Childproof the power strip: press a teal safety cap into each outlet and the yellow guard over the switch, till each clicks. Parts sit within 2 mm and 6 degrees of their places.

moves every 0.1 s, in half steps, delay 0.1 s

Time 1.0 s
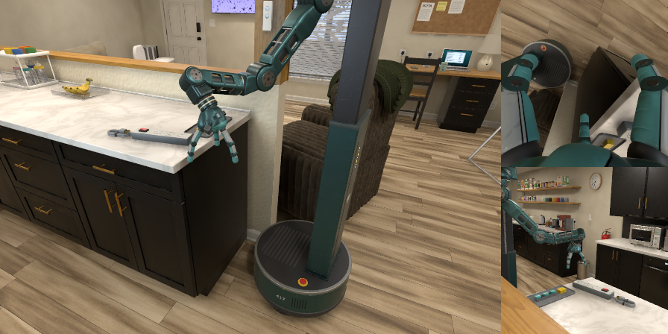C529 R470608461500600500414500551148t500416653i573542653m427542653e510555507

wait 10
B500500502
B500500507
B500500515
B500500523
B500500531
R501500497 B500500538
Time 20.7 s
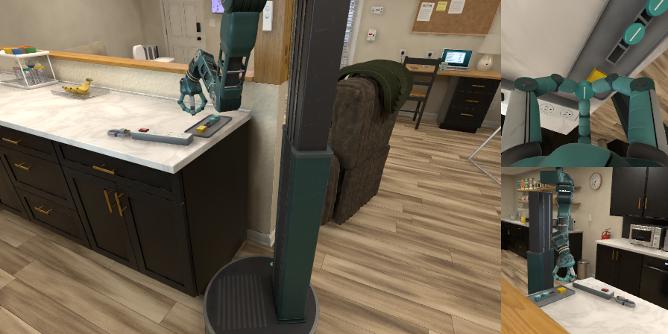C529 R437604550501600500595499470026t500479635i519511635m481511636e480569488

R464500472498462501500
R463500471500462500500
R464500472500462500500
R464500472498462501500
R464500472498462501500
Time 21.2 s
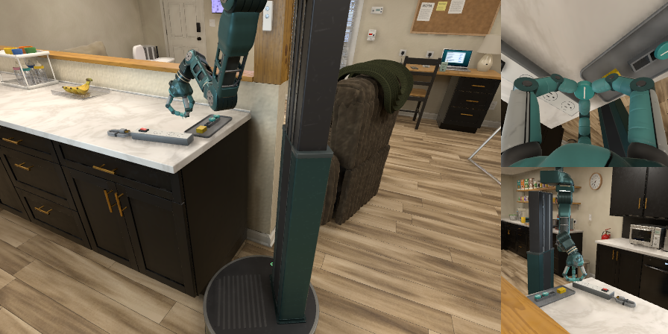C529 R427605543500600500600500504026t500479635i519511635m481511636e476568488

R464500472500462500500
R461500471500462500500
R464500472500462500500
R464500472498462501500
R464498472498462501500
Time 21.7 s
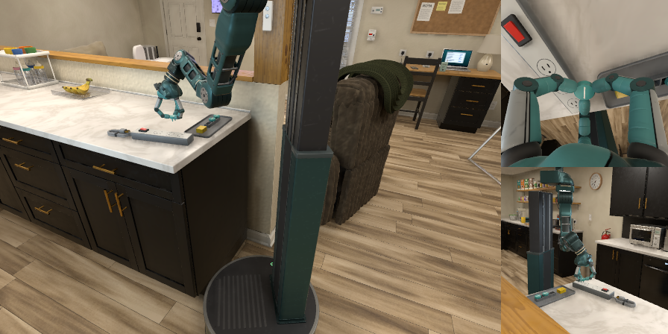C529 R417605535500600500591500541026t500479635i519511635m481511636e470565490

R463498471500460500500
R464500472500462500500
R465500474500466500500
R466506473498470501500
R466516473498474501500
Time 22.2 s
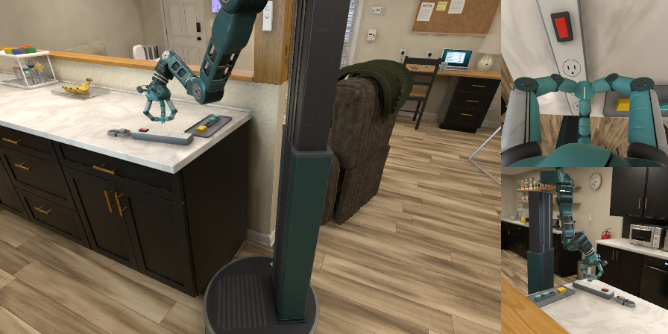C529 R408605528500600500575500566026t500479635i519511635m481511636e464562491

R472526479500484500500
R484526488501492502500
R495520496
R499512498500500500500
hold
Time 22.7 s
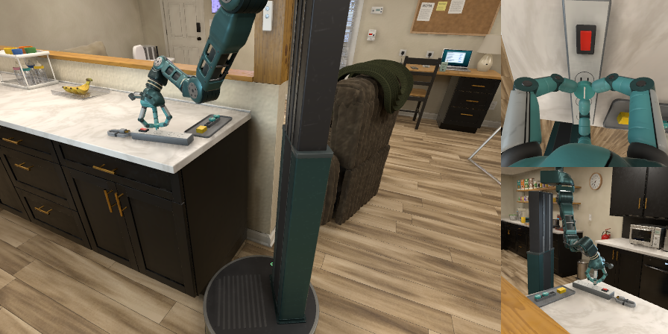C529 R404610524500600500568500574026t500479635i519511635m481511636e461561490

hold
hold
R500500500
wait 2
R500502500
R500508500498500501500
R497512499
R497512499498500501500
